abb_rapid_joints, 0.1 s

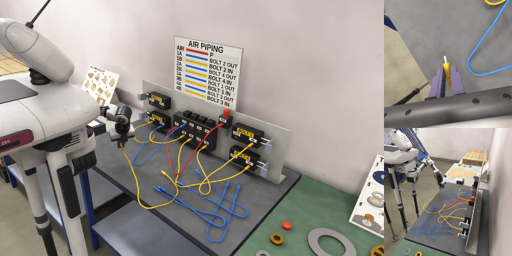R joints -92 106 85 143 -83 -93 -121, 548 180 979, 14 39 -91, 94 -35 -1, 12. Torso joints 649. Base. Camera -150 -853 1705, 69 57 -46, 65 -76 4
MoveAbsJ [-92.0,106.4,84.5,142.7,-83.4,-93.0,-120.8], vmax, fine, tool0;
g_MoveTo 11.7;
Set_torso [649.2];
Set_base [0.0,0.0,0.0];

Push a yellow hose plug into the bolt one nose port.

MoveAbsJ [-99.7,105.9,81.4,139.7,-83.1,-91.0,-107.5], vmax, fine, tool0;
g_MoveTo 0.0;
